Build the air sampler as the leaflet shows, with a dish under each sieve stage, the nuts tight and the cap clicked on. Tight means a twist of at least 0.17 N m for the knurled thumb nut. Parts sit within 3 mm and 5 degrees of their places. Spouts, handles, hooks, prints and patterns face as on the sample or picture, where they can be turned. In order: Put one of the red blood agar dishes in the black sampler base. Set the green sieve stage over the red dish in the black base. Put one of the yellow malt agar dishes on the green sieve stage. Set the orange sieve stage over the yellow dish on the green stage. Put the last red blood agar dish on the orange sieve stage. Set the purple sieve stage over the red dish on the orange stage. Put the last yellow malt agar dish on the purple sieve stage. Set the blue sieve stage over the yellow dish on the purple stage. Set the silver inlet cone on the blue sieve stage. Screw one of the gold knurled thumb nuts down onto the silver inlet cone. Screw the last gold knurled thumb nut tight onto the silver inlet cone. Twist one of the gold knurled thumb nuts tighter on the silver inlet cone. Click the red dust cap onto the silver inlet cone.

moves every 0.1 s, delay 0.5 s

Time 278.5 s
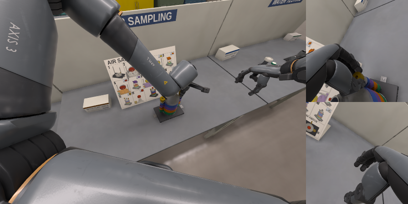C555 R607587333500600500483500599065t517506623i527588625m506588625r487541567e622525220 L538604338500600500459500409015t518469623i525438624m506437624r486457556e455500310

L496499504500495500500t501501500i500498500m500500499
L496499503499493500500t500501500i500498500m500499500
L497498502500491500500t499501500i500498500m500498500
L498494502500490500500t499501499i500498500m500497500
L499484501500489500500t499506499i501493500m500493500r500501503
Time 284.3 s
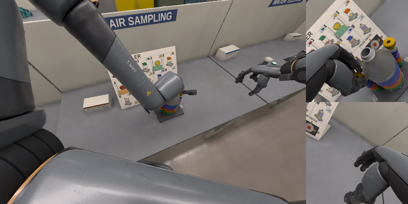C555 R607587333500600500483500599065t517506623i527588625m506588625r487541567e622525220 L512604328500600500509500400014t522469623i525438624m506438624r486458556e450491302

L497499501t500501500i500499500m500501500
Lt500501500i500499500m500499500
Lt499501500i500498500m500498500
L498498500t499501500i500498500m500497500
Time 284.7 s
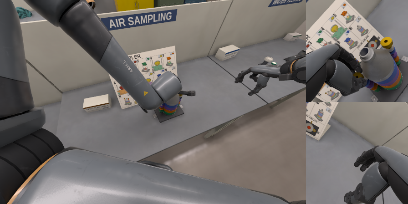C555 R607587333500600500483500599065t517506623i527588625m506588625r487541567e622525220 L512604328500600500504500400014t521468623i525440623m506437624r486458556e448491302

L498492500t499503500i500496500m500495500r500500501
L498485502t496510499i501488500m500490500r500501505
R500499499 L499477508502503497500t494517499i502483501m500486500e483490488
L500472516503506494500t496513500m500488500r500501505e472494490
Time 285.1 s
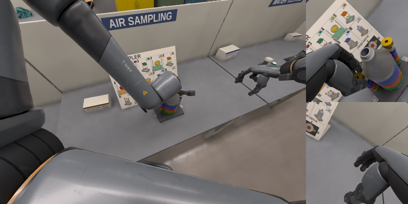C555 R607587333500600500483500599065t517506623i527588625m506588625r487541567e622525220 L512604328500600500503500400018t523471624i525437624m506436625r486458556e448491302

L500476527503509492500i501493500r500501505e458510502
L500484536504511489500t499501500r500501505e449528513
L499491540504512487500e448538516
L498493541504513487500r500500502e453540512
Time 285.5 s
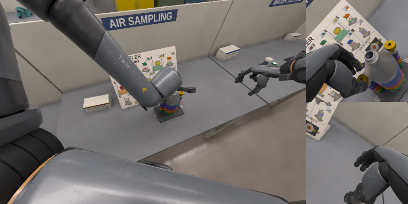C555 R607587333500600500483500599065t517506623i527588625m506588625r487541567e622525220 L512599329501600500503500400032t520478623i526429624m506429625r487458559e446489300

L498494540504513487500
L499494539504513487500
L499494538503513487500
L495494536503514488500
